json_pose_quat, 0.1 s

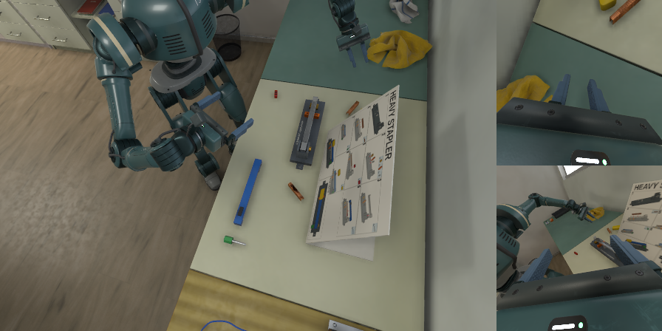R 460 -94 304, -14 97 -20, 98 11 -16, 110. L 450 503 71, 58 2 -81, -58 -69 -43, 34. Base. Camera 881 -312 851, -43 23 -88, 64 76 -11
{"right": {"position": [0.460, -0.094, 0.304], "rotation": [0.509, -0.552, -0.545, -0.373], "gripper": 0.110}, "left": {"position": [0.450, 0.503, 0.071], "rotation": [0.127, -0.877, 0.372, -0.278], "gripper": 0.034}, "base": [0.000, 0.000, 0.000]}

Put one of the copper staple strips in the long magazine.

{"right": {"position": [0.460, -0.094, 0.303]}, "left": {"position": [0.488, 0.504, 0.075], "rotation": [0.128, -0.874, 0.382, -0.270]}}
